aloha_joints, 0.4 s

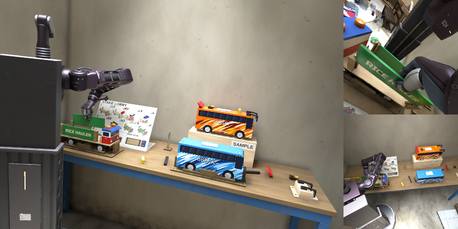R joints 100 49 -123 106 129 -75 -114, 354 -173 952, -2 1 -100, -90 43 2, 2, tips 13 30 105, 20 44 106, 5 44 106, -8 36 47, -18 35 43. Torso joints 709. Base. Camera -1254 -436 1358, 97 -16 -20, -14 -98 11
[1.746, 0.853, -2.145, 1.844, 2.247, -1.314, -1.982, 0.02, 0.013, 0.030, 0.105, 0.020, 0.044, 0.106, 0.005, 0.044, 0.106, -0.008, 0.036, 0.047, -0.018, 0.035, 0.043, 0.709, 0.000, 0.000, 0.000]

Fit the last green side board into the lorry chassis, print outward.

[1.741, 0.852, -2.145, 1.842, 2.243, -1.311, -1.984, 0.00, 0.015, 0.041, 0.101, 0.019, 0.039, 0.104, 0.005, 0.040, 0.104, -0.008, 0.036, 0.047, -0.018, 0.035, 0.043, 0.709, 0.000, 0.000, 0.000]
